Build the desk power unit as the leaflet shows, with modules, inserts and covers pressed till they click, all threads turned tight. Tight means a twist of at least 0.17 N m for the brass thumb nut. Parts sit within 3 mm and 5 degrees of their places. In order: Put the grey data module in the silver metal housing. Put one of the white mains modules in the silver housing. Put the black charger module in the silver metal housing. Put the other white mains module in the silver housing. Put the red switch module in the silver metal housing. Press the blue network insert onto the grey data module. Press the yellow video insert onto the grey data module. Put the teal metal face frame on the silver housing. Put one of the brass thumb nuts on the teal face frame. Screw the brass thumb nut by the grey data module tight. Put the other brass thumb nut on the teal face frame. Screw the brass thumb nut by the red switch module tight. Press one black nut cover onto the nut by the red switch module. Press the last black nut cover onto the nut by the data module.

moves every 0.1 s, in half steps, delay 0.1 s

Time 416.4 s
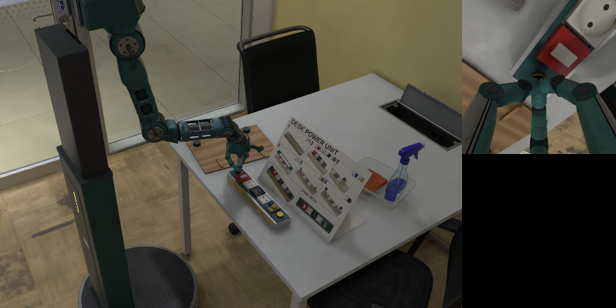C539 R512814625500600500428500430000t500493650i506504650m494503650e436746596

R502500501501398498500
R504500501500396500500
R504500501499394502500
R503500499499394502500t500505498i492496496m508495496
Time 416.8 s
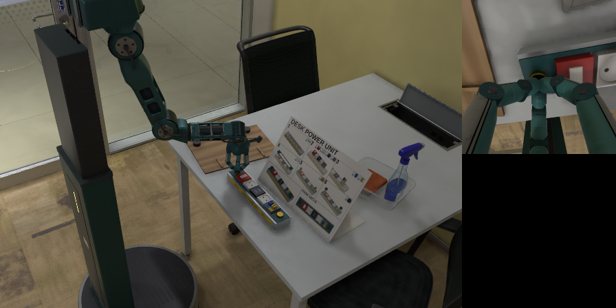C539 R513814625500600500494500400000t500493650i506504650m494503650e446743596

R501500498502396501500t500499501i500500501m500500501
R501500498500396500500i501500500m501500500
R500500500499396502500t500497501i503502501m497502501
R500498500497394501500t500498501i502501501
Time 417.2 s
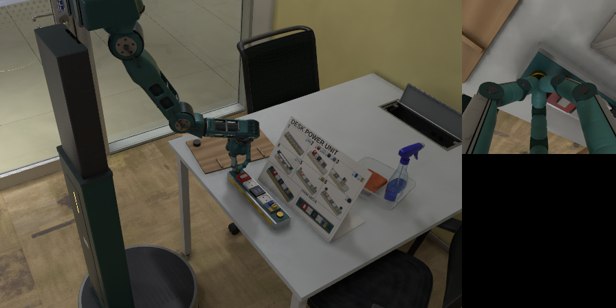C539 R513814625501600501565500424001t500491652i508505651m493504652e460737599

R502498501497396501500m498501501
R501500503499396502500i500500501
R499500502500396500500
R499500502500396500500
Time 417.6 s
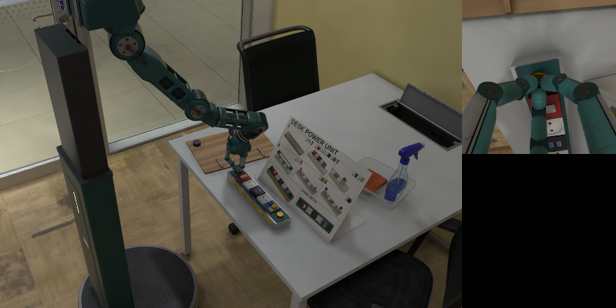C539 R513814625499600500600501491005t500489652i510505653m490506653e473728606

R499502502498408499500
R499510502498446499500
R498516499500494500500
R498516499500548500500
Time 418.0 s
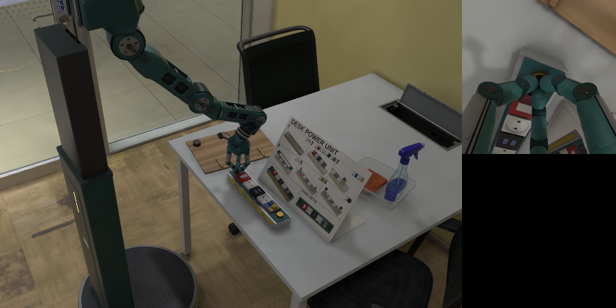C539 R513815625500600500591500542004t500489652i509505652m491505652e475725612

R498516499500588500500t500501500
R498516499500606500500
R498516499502596501500m501500500
R498516499502558501500
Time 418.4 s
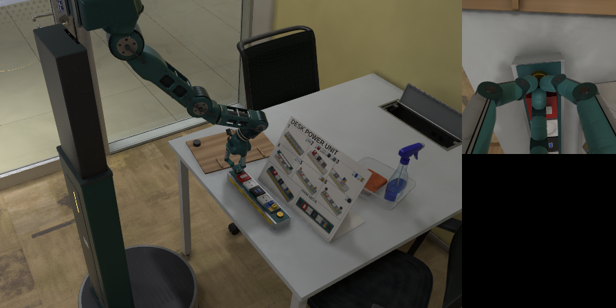C539 R513815625500600500599500484004t500489652i509505652m491505652e475726608

hold
R500516500500506500500m501500501
Rt500501501
hold
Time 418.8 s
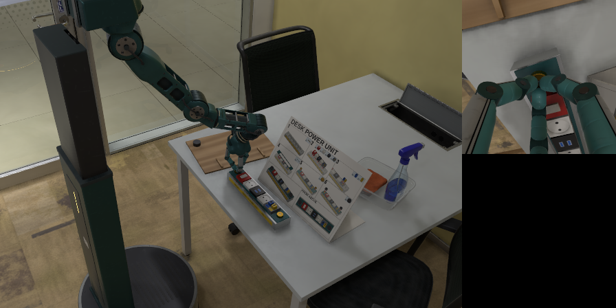C539 R513815625499600500595501469004t500489652i509505652m491505652e473729605

R500516500500514500500
R500518500500552500500t500501500
R500518500500590500500
R500518500500606500500
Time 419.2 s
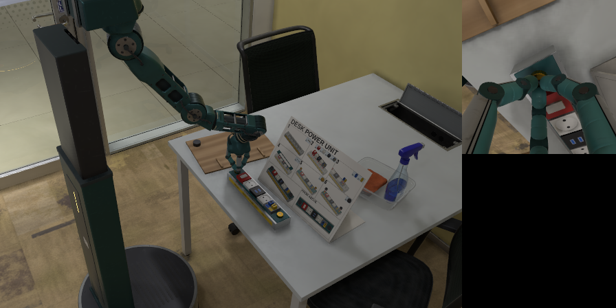C539 R513814625499600500585501447004t500489653i509505653m491505653e471730603

R500518500500608500500
R500518500500608500500
R502518501500608500500
R502518501501610498500
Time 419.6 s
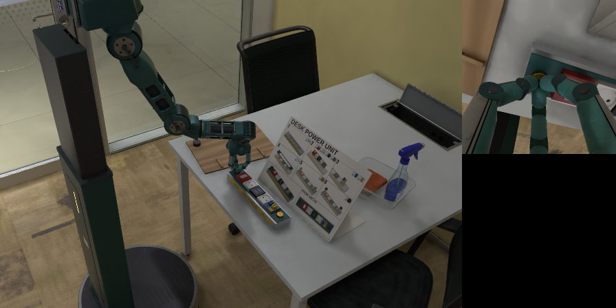C539 R512815625499600500525501403003t500490653i509505652m492505653e457739598

R503518499499610497500t500501500
R500518500500608500500m499501500
R497518501500606500500
R497516501502600501500t500498501m498501501
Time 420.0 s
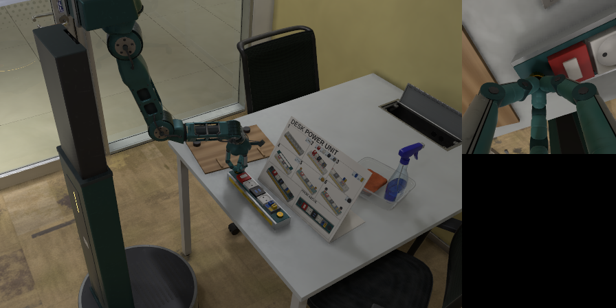C539 R513815625500600500450500413001t500492652i508505652m492504652e443744596

R496516501502592501500i502501501
R496508501502562501500t500497501
R496500501500526500500t500496501
R497498501500508500500
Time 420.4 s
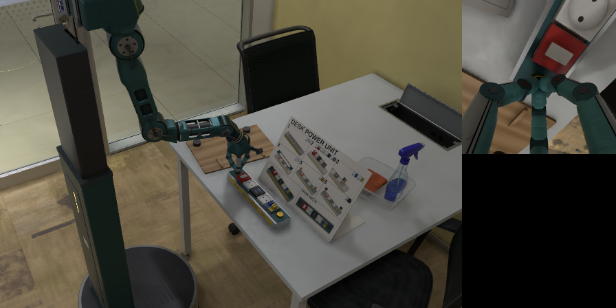C539 R513815625500600500414500450002t500491652i508505652m492505652e436746596

Rt500497501
Rt500500501
Rt500501500
Ri499500500
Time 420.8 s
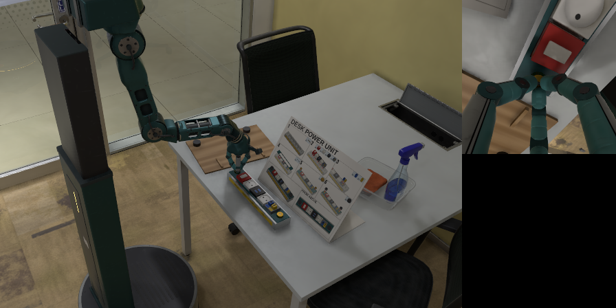C539 R513814625500600500413500451005t500488653i509505653m491505653e435746596

R499498502
R501496504502498501500t500499500i501501500m499501500
R501496504502470501500t500496500i503502500m497502500
R500498500500436500500
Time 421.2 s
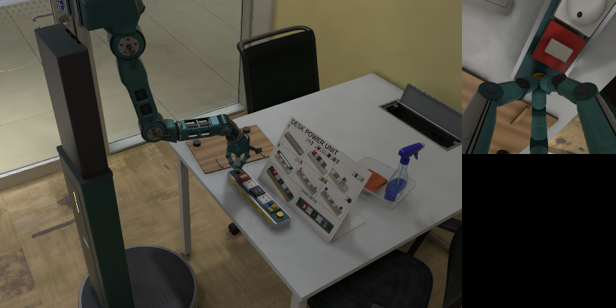C539 R513814625500600501414500449005t500489653i509505652m490506653e435746596

R501500498500414500500
R502500501500404500500
R504498501500416500500
R502498501502442501500
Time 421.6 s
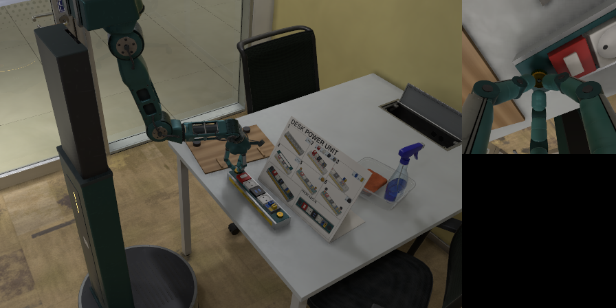C539 R512814625500600500460500408012t500486653i512507653m488507653e441745596

R500500500502460501500
R500500500500468500500
R500500500500468500500
R500500500499468502500
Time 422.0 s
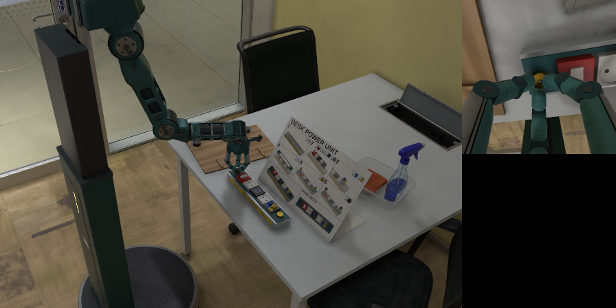C539 R513814625500600501489501401012t500486653i512507653m488507653e446743596

R503500499499450502500
R501502498500424500500
R500500500500408500500
R500500500500402500500
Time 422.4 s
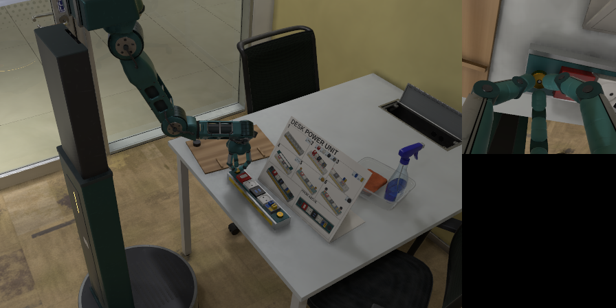C539 R513814625500600500533500406012t500486653i512507653m488507653e454740597

R502498501500426500500t500494500i505503500m495503500
R499498502499466502500t500490500i509505500m491505500
Rt500491500
hold
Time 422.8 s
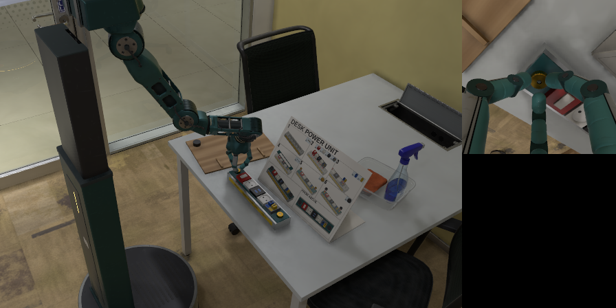C539 R513814625499600500569501428025t500479653i517510652m483510653e463736600

R500500500500500500500
hold
R502506501
R500514500
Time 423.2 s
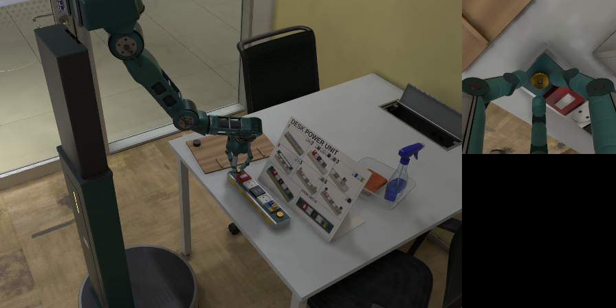C539 R512814625499600500569501428032t500476653i521512653m479512653e464735600

R501518498
R501516498
R500510500
Rt500501500i499500500m501499500
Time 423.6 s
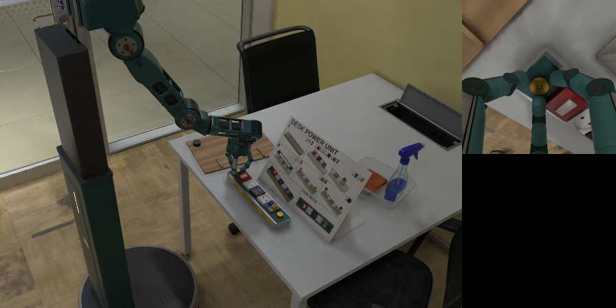C539 R513817625499600500569501428032t500476653i521512653m479512653e465734601

R500502500t500505500i495497500m505497500
hold
Rt500505500m505497500
Rt500505500i495497500m505497500
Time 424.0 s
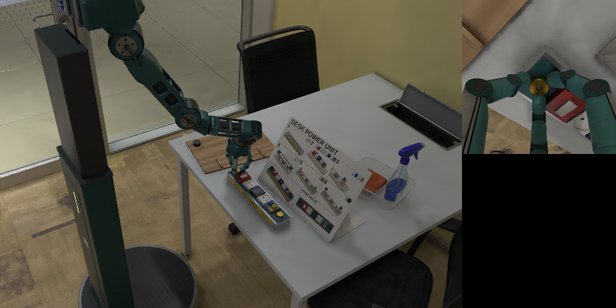C539 R513817625499600500569500428023t500480653i517510653m483510653e466734601

Rt500505500i499500500m501500500
Rt500508496i490494494m511494494
Rt500519489i475486483m525485483
Rt500529481i464479470m537479470
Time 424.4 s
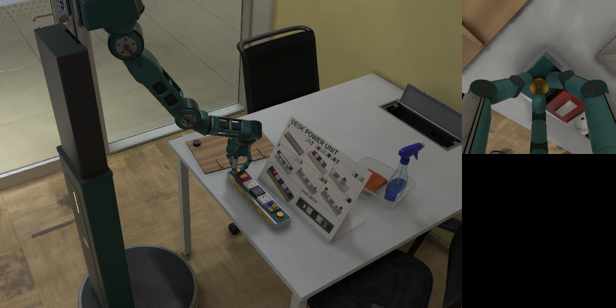C539 R513817625499600500569500428020t500482653i516509652m484509653e466734601

Rt500530480i463479468m537479468
Ri464479470
R500500500500508500500t500529481
R500500500500518500500m536479469
R500500500500526500500
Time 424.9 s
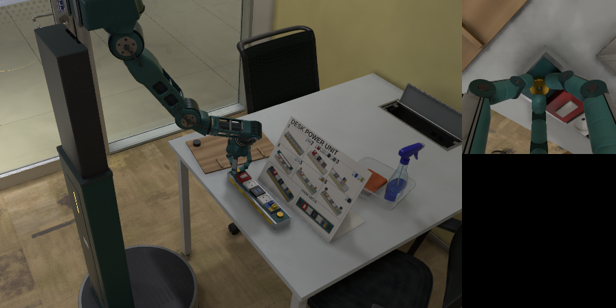C539 R513817625499600500567501426017t500484651i515509652m485509652e465734601

R500498500500528500500
R500498500500528500500
R500500500500530500500
R500500500501530498500
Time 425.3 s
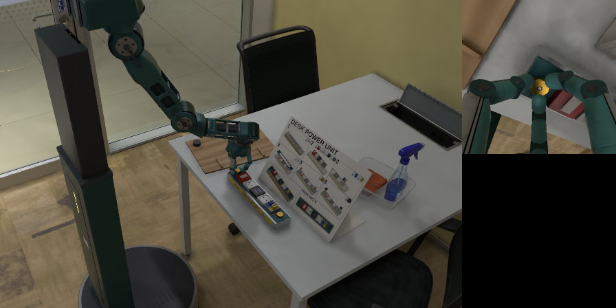C539 R513817625499600500552500415017t500484651i515509652m485509652e461737599

R500498500501530498500
R500498500500524500500
hold
hold
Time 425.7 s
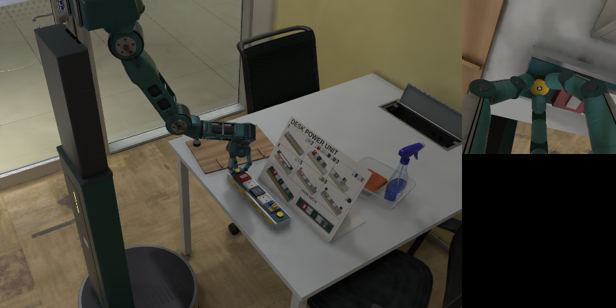C539 R513817625499600500535500406017t500484651i515509652m485509652e457739598

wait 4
R501496498
hold
hold
Rt500521488i472485481m528485481
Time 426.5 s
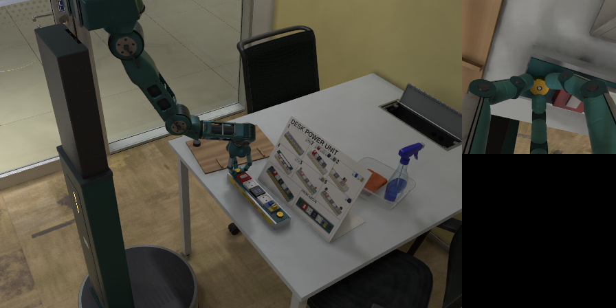C539 R513817625499600500534500406017t500484651i515509652m485509652e457739598

Rt500506497i491495496m509495496
Rt500499500i501500500m499500500
R500498500t500499500
Rt500499499i501501499m499501499
Rt500499499i501501499m499501499
Rt500496500i504502500m496502500
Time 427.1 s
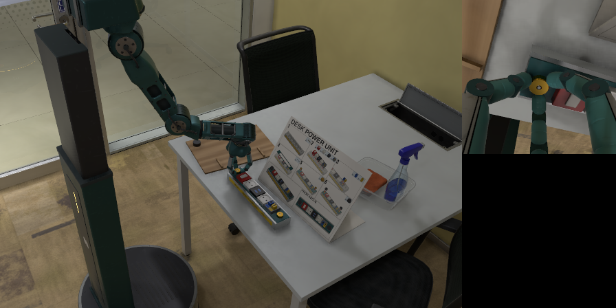C539 R513817625499600500534500406023t500481652i517510652m483510652e457739598

Rt500495500m496503500
Rt500496501
hold
hold
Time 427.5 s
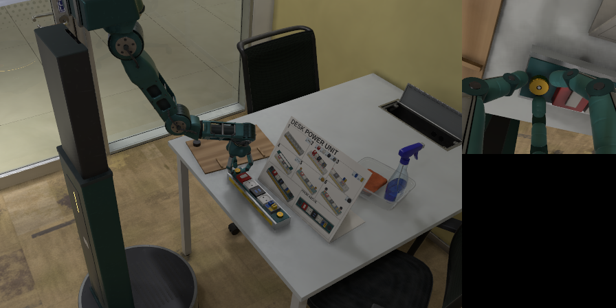C539 R513817625499600500533500406032t500476652i520512652m479512652e457739598

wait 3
Ri501501500
R500502500
Ri501501501
hold
Ri502501501
hold
R500500500500486500500
R500498500500464500500
R500496500500448500500
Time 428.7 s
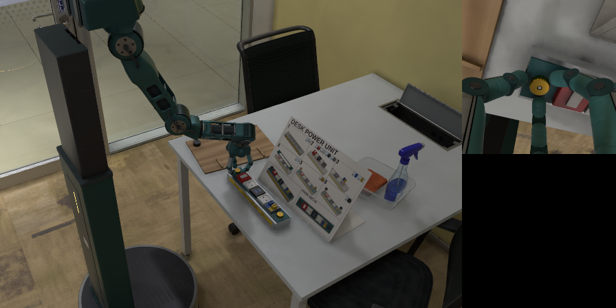C539 R513817625500600500537500407033t500475652i521512652m478513652e458739598

R500494500499444502500
R500498500499458502500i499500500
R500504500500480500500
hold
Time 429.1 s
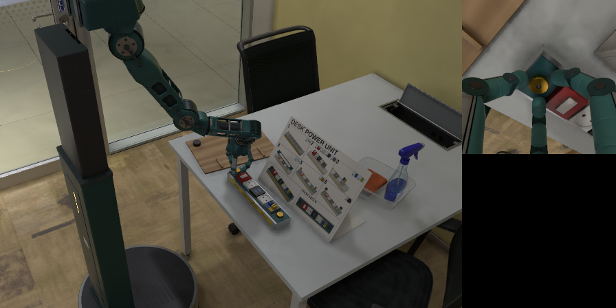C539 R513817625499600500567500426033t500475652i522513653m478513652e464735600

R500502500
Rt500505500i495497500m503498501
hold
Rt500505500i495497500
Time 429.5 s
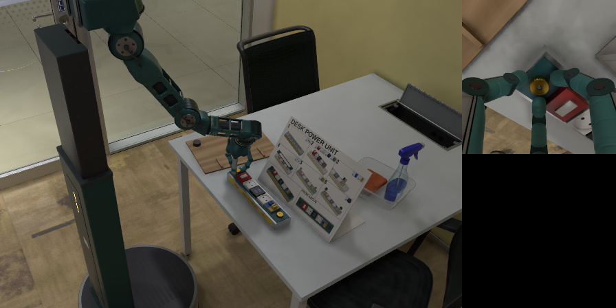C539 R513817625500600500569500427031t500476652i521512653m479512652e465734601

Rt500505500i495497500m505497500
Rt500503500i495497500m505497500
Rt500500499i499500500m505497500
Rt500511495i487492493m513493493
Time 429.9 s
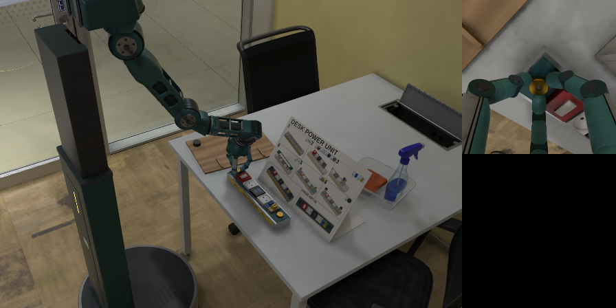C539 R513817625500600500569500427022t500481653i516509653m483510653e465735601

Rt500526485i469482476m531482477
Rt500538473i457475456m542476457
Rt500539471i456474453m543475455
Rt500538472
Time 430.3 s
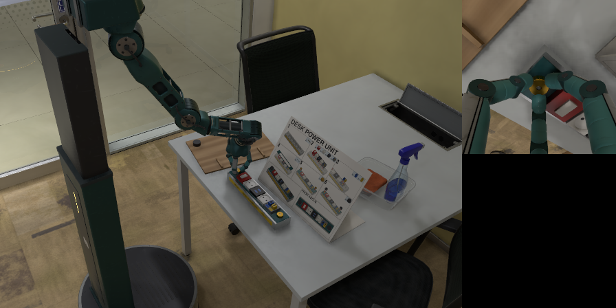C539 R513817625500600500569500427018t500483652i515508652m485509652e465735601

hold
R500498500500508500500
R500498500500518500500
R500498500500526500500
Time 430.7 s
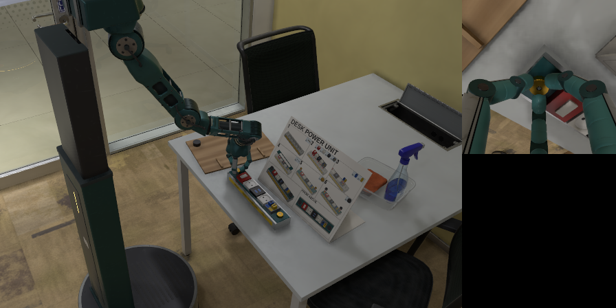C539 R513817625500600500567500426017t500483651i515508652m485509652e465735601

R500498500500530500500
R501498498500530500500
R501498498500528500500
R499498497500522500500t500535474m544475455
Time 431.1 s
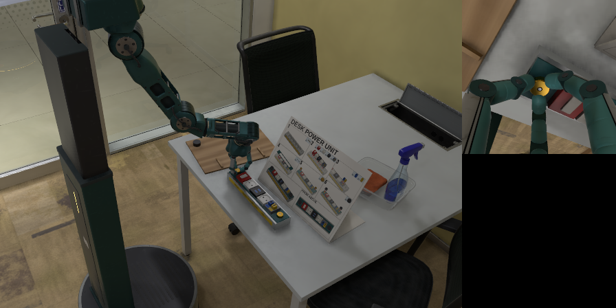C539 R513817626499600500551500414017t500485651i515509652m484509652e461737599

hold
hold
Rt500534475i457475457m542476459
Rt500518490i475486484m524486484
Rt500499500i499500500m501500500
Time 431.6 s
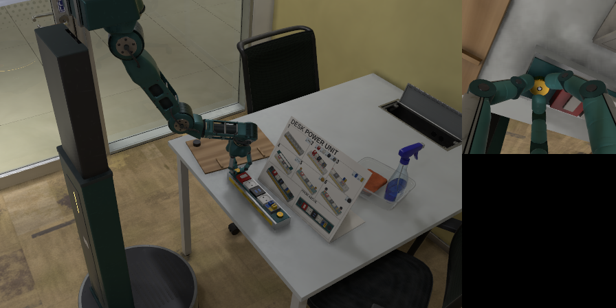C539 R513817625499600500545500411017t500484651i515509652m485509652e460738599

Ri501500500m499500500
Rt500499500i501501500m499501500
Rt500499499i501500499m499501499
Rt500498499i501501499m498501499
Rt500495500i504502499m496502500
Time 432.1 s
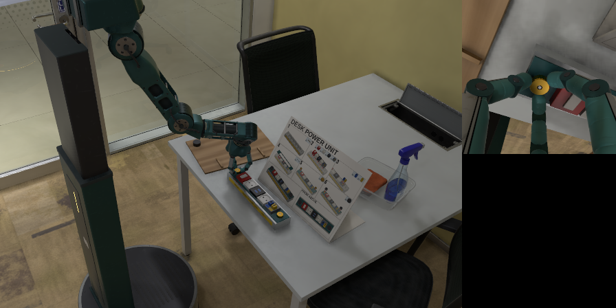C539 R513817625499600500545500410023t500481652i518510653m483510652e459738599

Rt500495501i504503500
hold
R502500501i501501501
hold
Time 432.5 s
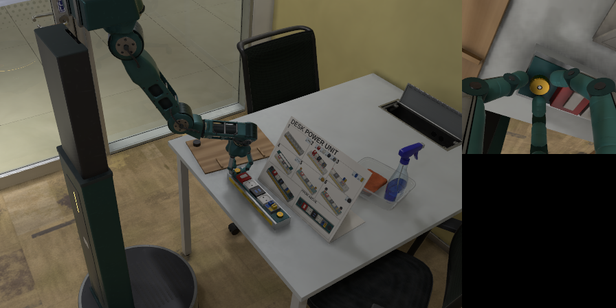C539 R512817625499600500544500410032t500476652i521512652m480512652e459738599

hold
hold
R500490500
R500476500t500499500m499501500
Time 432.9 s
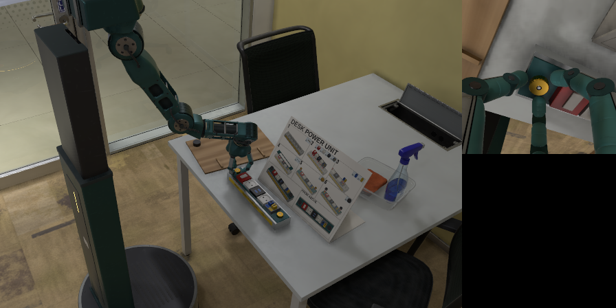C539 R513817625499600500545500410032t500476652i521512653m479512652e460738599

R499456504
R495442511503498497500t500497500i502501499m497502500
R486446533505494489500t500493500i506504499m493504500
R474460557510488482500i506504500
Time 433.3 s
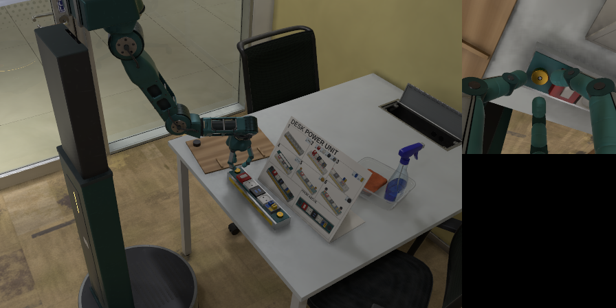C539 R513809626501600501545500411034t500474652i522513653m478513652e456739598

R461478580516482476500
R452490594520480470500
R443496597520478475500
R438496594518478483500
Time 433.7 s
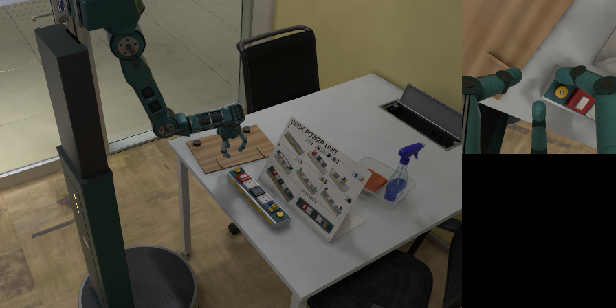C539 R506803642517598512555501417047t500468652i527516652m472516652e443744599

R435496589513478491500
R431496588506478500500
R426498584498478508500
R421498580490478514500
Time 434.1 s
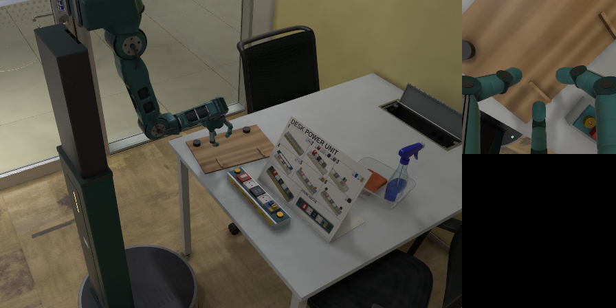C539 R492802662521595523568503427048t500468652i528516652m472516652e435745601

R419500573482480517500
R421504566478482518500
R437524548476486516500
R459542531479490514500
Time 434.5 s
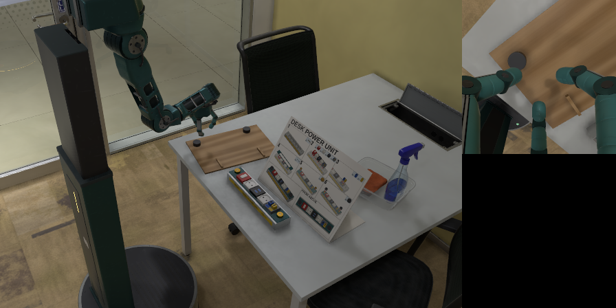C539 R474802677508599514577502437048t500468652i528516652m472516652e438743610

R481546515484494510500
R494540505489498507500
R498524499
hold
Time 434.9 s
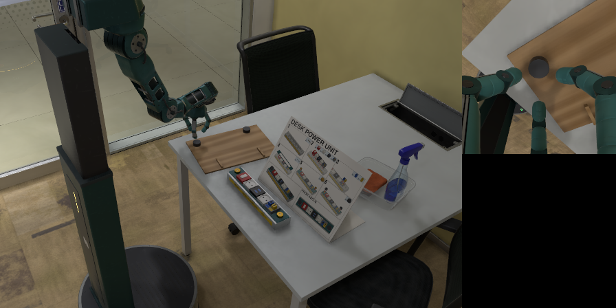C539 R468811681500600501580500441048t500468652i528516652m472516652e443740619

hold
R501500498
hold
R502510501
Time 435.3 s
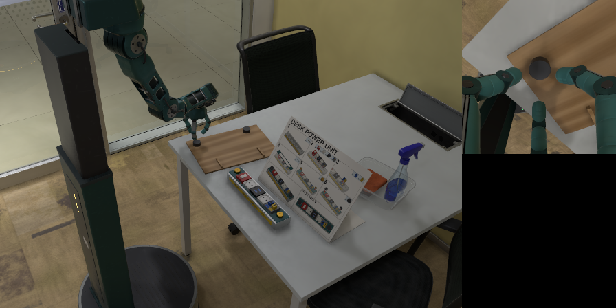C539 R468812681500600501580500440048t500468652i528516652m472516652e443740619

R502520501
R500532500
R500538500498498499500
R500540500
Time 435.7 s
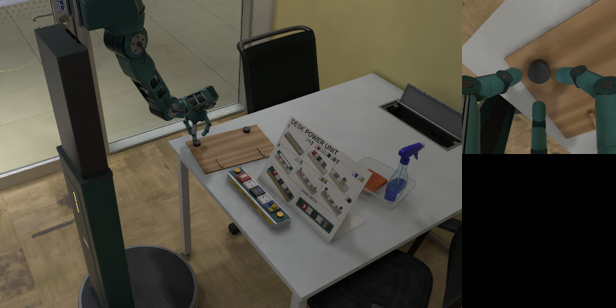C539 R468816681500600501580501440048t500468652i528516652m472516652e444739620

R502534501
R500524500
R500514500
hold
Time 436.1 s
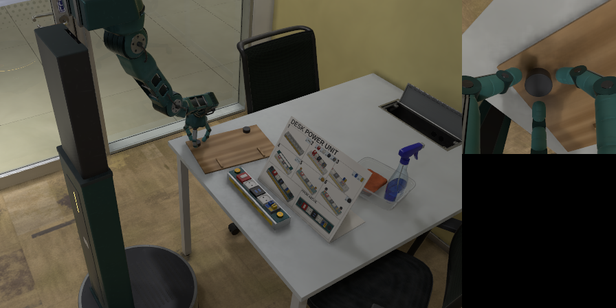C539 R468823681500600500581500441048t500468652i528516652m472516652e446737624

R500502500
hold
Rt500502500i498499500m502499500
Rt500504500i496497500m504498500
hold
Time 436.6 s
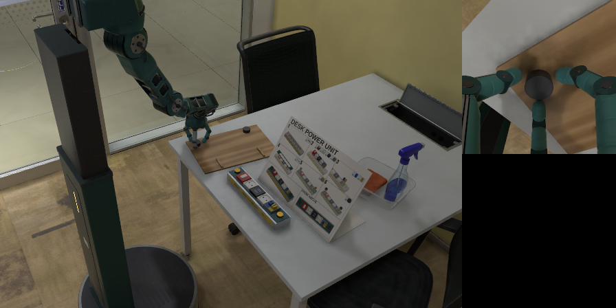C539 R468824681500600500581500441047t500468652i527516652m472516652e447737624

Rt500504500i496497500m504498500
Rt500504500i496497500m504498500
Rt500504500i496497500m504498500
Rt500504500i496497500m504498500
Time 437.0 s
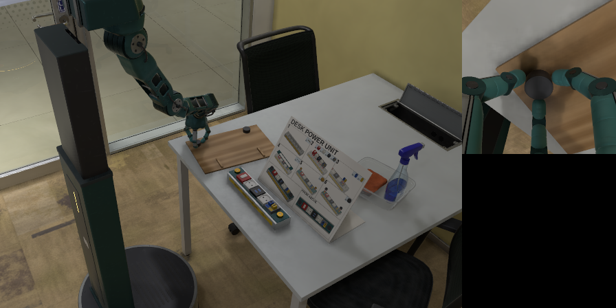C539 R468824681500600500581500441036t500474652i522513653m476514652e447737624

Rt500504500i495497500m504498500
Rt500503499i495497498m505497498
Rt500511495i485491492m515491493
Rt500519491i476486485m524486486
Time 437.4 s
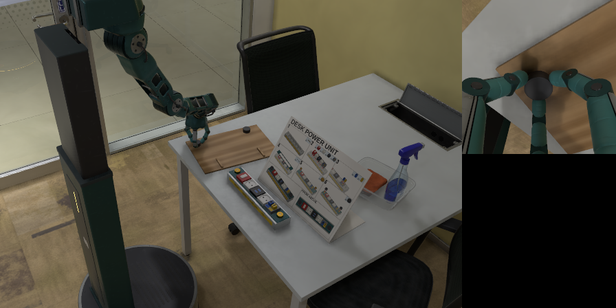C539 R468824681500600500581500441031t500476652i520511653m479512652e447737624

Rt500520489i474485483m526485484
Rt500519490i475486484
hold
hold
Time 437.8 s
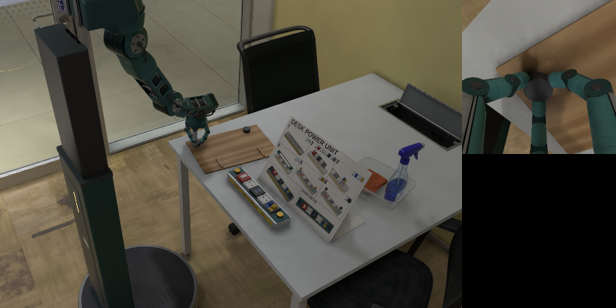C539 R468824681500600500581500441028t500478651i518511652m480512652e447737624

hold
R500494500
R500484500
R502468501
R504452499503502499500
R516444488505504497500
